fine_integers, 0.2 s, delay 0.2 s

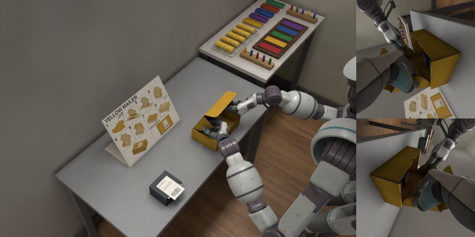R 688 -73 127, 93 0 -38, 0 100 0, 0, tips 22 48 152, 29 66 154, 7 65 153. L 683 136 131, 93 2 -37, -2 100 0, 0, tips 22 -48 152, 30 -66 154, 6 -65 152. Base. Camera 62 1144 1528, 41 -52 -75, -78 -62 0
68778,-7275,12738,33,19596,-39,0,2241,4752,15250,2904,6608,15354,658,6548,15263,68315,13596,13067,-209,19517,194,0,2206,-4754,15231,2998,-6623,15370,585,-6516,15247,0,0,0

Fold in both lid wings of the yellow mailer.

67486,-7303,10205,-125,17962,-81,17,2357,6314,14665,2892,5683,14964,619,6368,15142,66982,13638,10424,-65,17877,175,0,2328,-6263,14706,2973,-5676,15034,652,-6312,15180,-1,-2,0
